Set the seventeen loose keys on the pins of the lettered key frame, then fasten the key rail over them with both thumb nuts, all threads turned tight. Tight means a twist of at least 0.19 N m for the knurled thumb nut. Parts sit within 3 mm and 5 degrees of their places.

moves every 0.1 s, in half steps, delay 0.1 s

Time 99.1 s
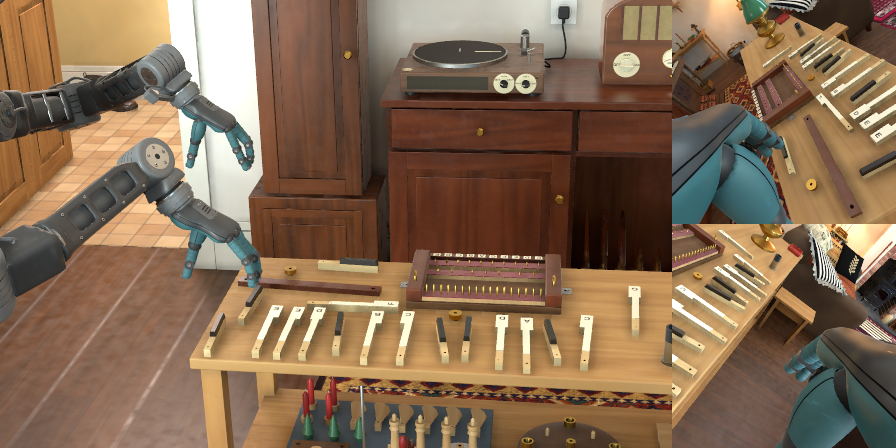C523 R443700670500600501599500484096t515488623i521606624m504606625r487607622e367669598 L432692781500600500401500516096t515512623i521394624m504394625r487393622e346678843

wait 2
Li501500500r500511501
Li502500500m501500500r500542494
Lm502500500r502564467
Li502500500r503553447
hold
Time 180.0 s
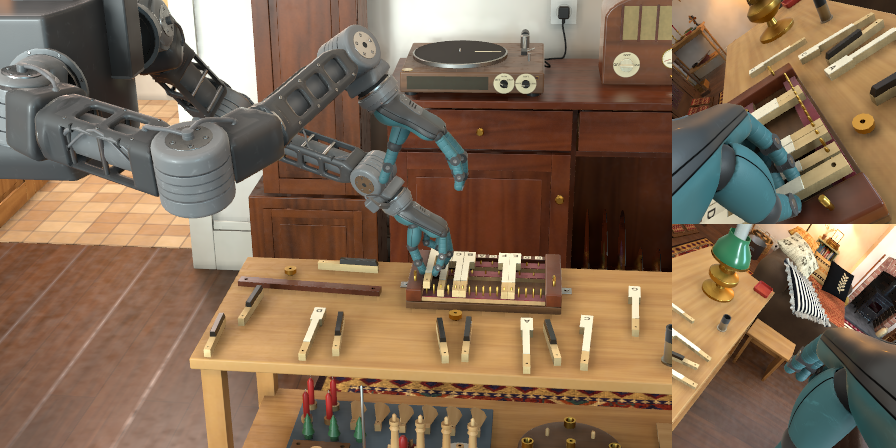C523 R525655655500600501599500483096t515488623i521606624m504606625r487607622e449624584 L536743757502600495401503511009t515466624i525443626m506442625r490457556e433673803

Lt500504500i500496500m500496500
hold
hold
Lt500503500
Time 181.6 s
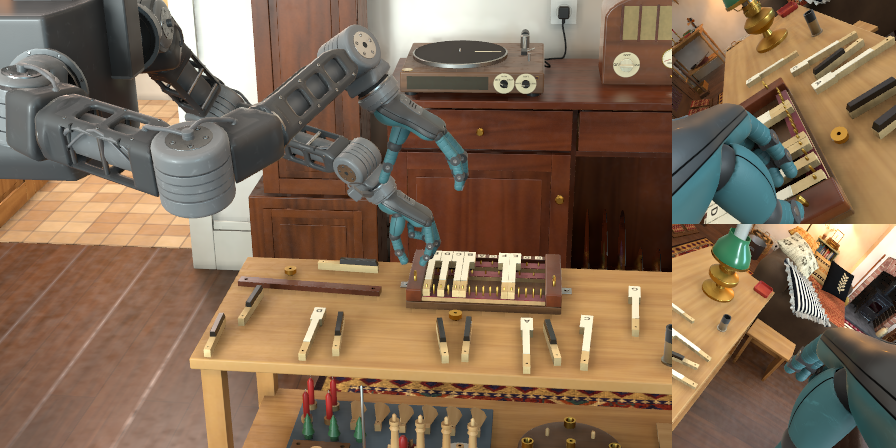C523 R525655655500600501599500483096t515488623i521606624m504606625r487607622e449624584 L526733749502600496401502511021t515472625i524435626m506435625r490460562e428673806

L413500429
L414500427501502502500
L413500429501502502500e471520484
L415500430502504501500
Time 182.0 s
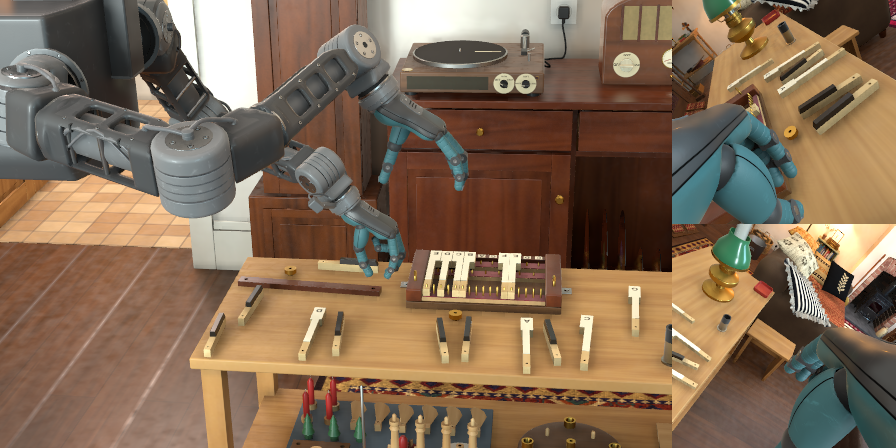C523 R525655655500600501599500483096t515488623i521606624m504606625r487607622e449624584 L508733734501600498401501513021t515471625i524435626m506435625r490460566e420677804

L413500431502504501500
L413500429501504502500
L415506430
L424522436502502501500
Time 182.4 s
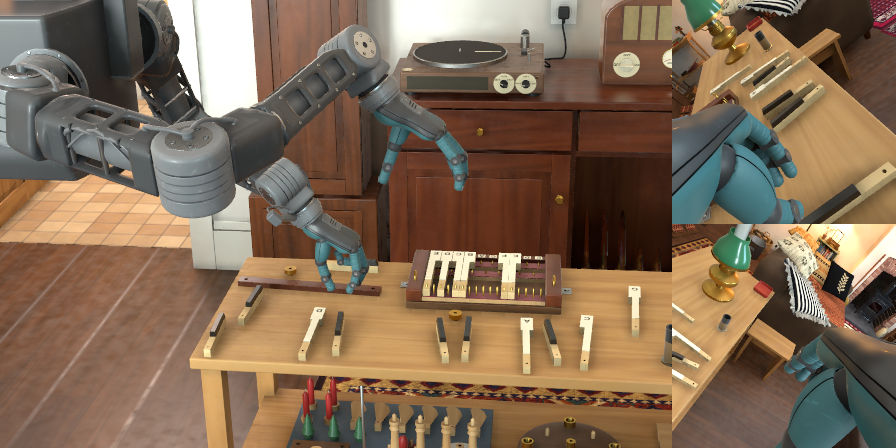C523 R525655655500600501599500483096t515488623i521606624m504606625r487607622e449624584 L490733720501600499401501516021t515471625i524435626m506435625r490460566e413682799

L435538447
L459544466
L481538485
L497524497
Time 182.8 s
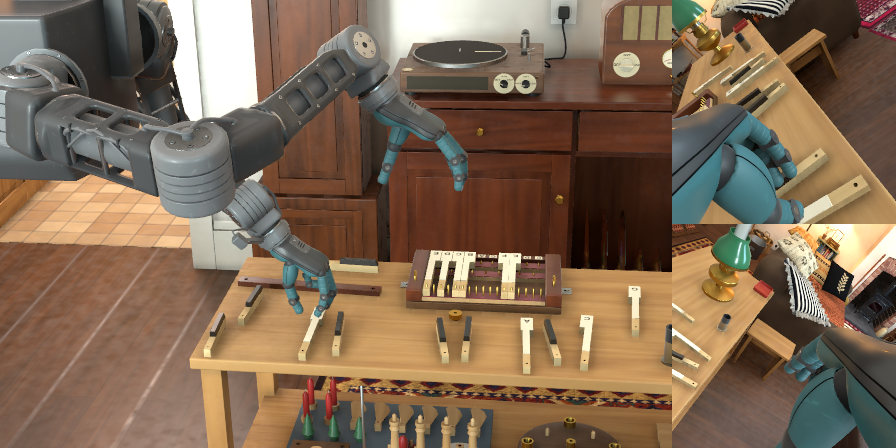C523 R525655655500600501599500483096t515488623i521606624m504606625r487607622e449624584 L477740709500600500401500516021t515471625i524435626m506435625r490460566e406687792

hold
hold
L500500500
L500504500
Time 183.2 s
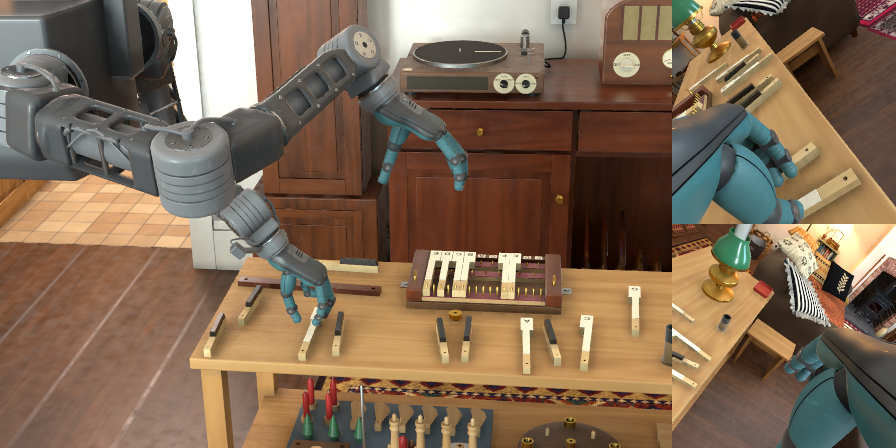C523 R525655655500600501599500483096t515488623i521606624m504606625r487607622e449624584 L476743708500600500401500516021t515471625i524435626m506435625r490460566e405687792

L499520502e506500502
L499536502501500502500
L499544502
L501540498t500494500i500506500m500505500
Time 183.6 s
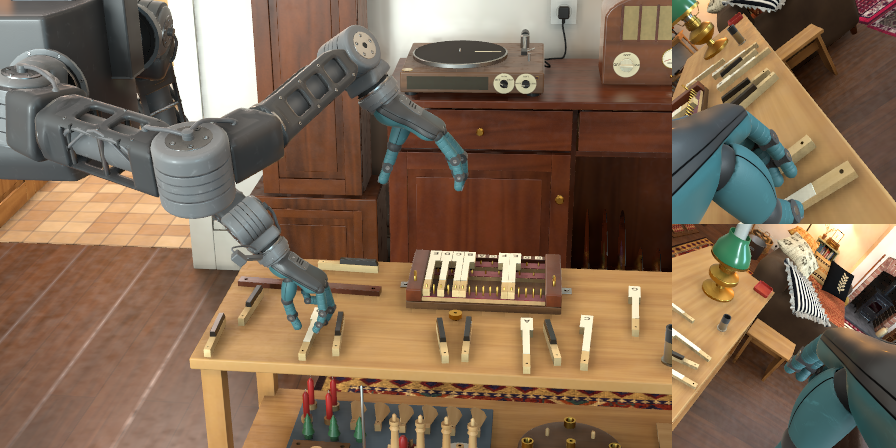C523 R525655655500600501599500483096t515488623i521606624m504606625r487607622e449624584 L476748709499600500401499516021t515471625i524435626m506435625r490460566e406687792

L498528499
L500512500t500494500i500506500m500505500
L500504500t500495500i500506500m500506500
Lt500499500i500501500
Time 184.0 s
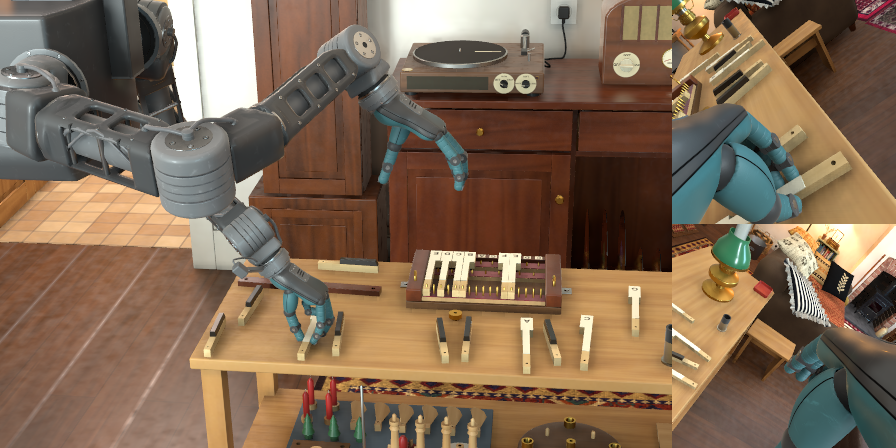C523 R525655655500600501599500483096t515488623i521606624m504606625r487607622e449624584 L476752709499600500401499516011t515467625i524441626m506440626r490460566e405688790

Lt500496499i500502499m500501499
Lt501490497i499504498m500503498r500500499
Lt501484495i499507498m500505497r500500497
Lt502484494i498508497m499507496
L500498500t502484495i498509497r500500497
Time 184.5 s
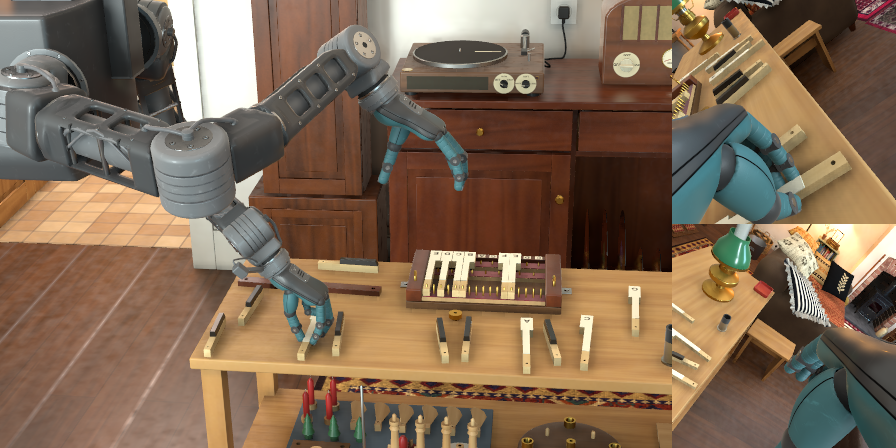C523 R525655655500600501599500483096t515488623i521606624m504606625r487607622e449624584 L476753709499600500401499516008t515465625i524442626m507441626r490460564e405688790

L500482500m499508497r500500497
L500464500m500507497
L500438500r500500497
L499420502
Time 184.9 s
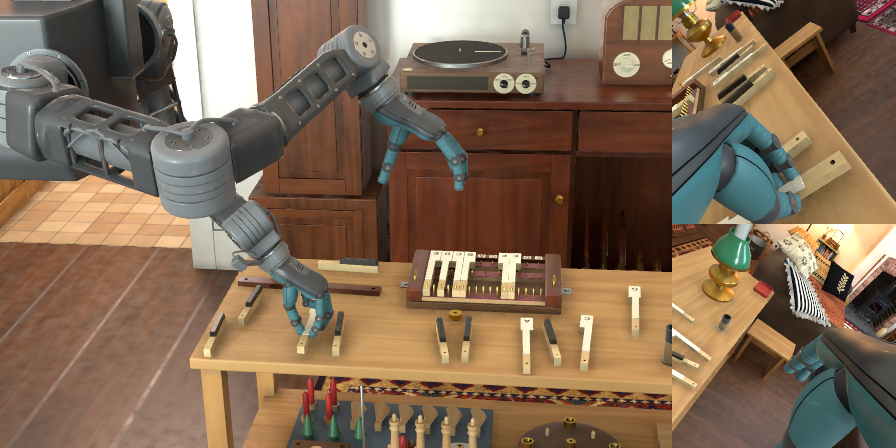C523 R525655655500600501599500483096t515488623i521606624m504606625r487607622e449624584 L476748709499600500401499516008t515465625i524442626m506442625r490460560e405688791

L501406502r500499497e515490514
L502402501e520492512
L502406501e519496505
L500416500r500499499
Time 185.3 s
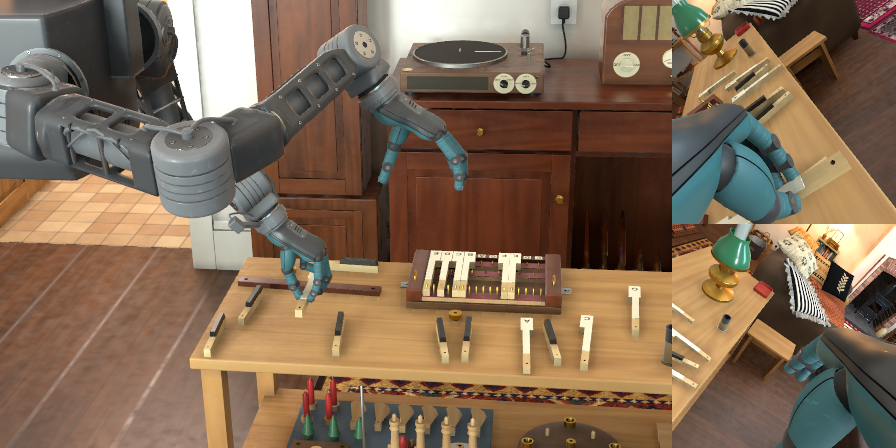C523 R525655655500600501599500483096t515488623i521606624m504606625r487607622e449624584 L476728709499600500401499517008t515465625i524442626m506442625r490459557e408686793

L500436500500500500500
L500456500
L501478498r500499499
hold
